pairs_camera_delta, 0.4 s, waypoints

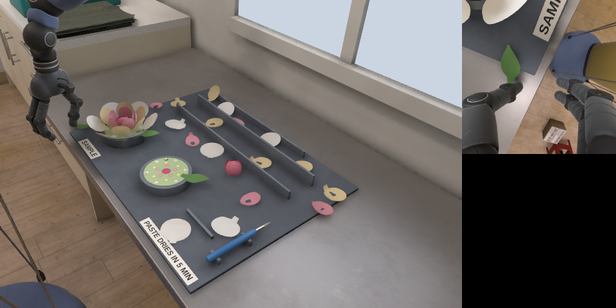R -499 -80 1109, -6 82 57, -53 46 -72, 62, tips 0 -43 176, 15 42 178, -15 42 178. Base. Camera 634, 3 -80 -60

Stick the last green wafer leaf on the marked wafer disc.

position x=+12 y=-5 z=+8 rotation rx=-0.2 ry=+0.0 rz=+0.2 grip=+2 thumb thumb_x=+0 thumb_y=-2 thumb_z=+0 index index_x=+0 index_y=+0 index_z=+0 middle middle_x=+0 middle_y=+0 middle_z=+0 | base forward=+0 left=+0 turn_left=+0.0
